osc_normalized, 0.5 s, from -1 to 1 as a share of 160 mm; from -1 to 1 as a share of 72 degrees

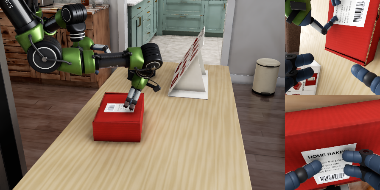R 469 -31 87, -38 -11 -92, -1 -99 12, 29, tips 0 -24 130, 12 22 131, -12 23 131. L 360 77 208, 70 -6 -72, -72 -2 -70, 54, tips 0 36 134, 12 -35 135, -12 -35 135. Base. Camera 573 -1066 600, -4 91 -41, 100 5 0

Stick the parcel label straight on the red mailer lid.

[-0.004, 0.005, -0.022, 0.000, 0.000, 0.000, 0.54, 0.000, 0.000, 0.000, 0.000, 0.000, 0.000, 0.000, 0.000, 0.000, -0.005, 0.001, 0.002, 0.000, 0.000, 0.000, 0.14, 0.000, 0.000, 0.000, 0.000, 0.000, 0.000, 0.000, 0.000, 0.000, 0.000, 0.000, 0.000]
